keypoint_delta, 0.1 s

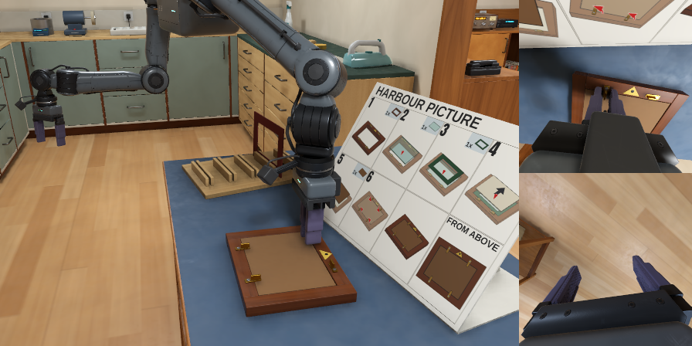R -724 529 1529, -2 99 -11, -88 3 48, 94. L 94 433 736, 0 100 0, 21 0 -98, 16. Base. Camera 1319, 0 39 92, 100 0 0

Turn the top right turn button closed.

R500500500 L500496500501499500498499500
